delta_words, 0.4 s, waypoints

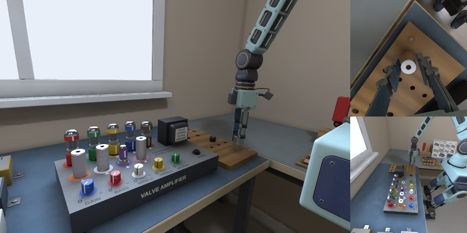R 247 231 640, -1 100 0, 5 0 -100, 36. Base. Camera 297, 1 24 97, 100 -5 0

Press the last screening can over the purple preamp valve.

R up 1 tipaway 0 close 22 B500500500
